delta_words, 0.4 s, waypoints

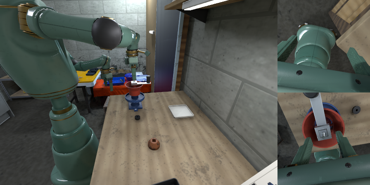R -36 260 710, 1 100 0, 11 0 -99, 52. L -252 418 907, 0 100 0, 56 0 -83, 110. Base. Camera 473, -1 46 89, 100 3 0

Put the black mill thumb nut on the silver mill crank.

R up 50 near 20 ccw 12 L right 0 B500500500
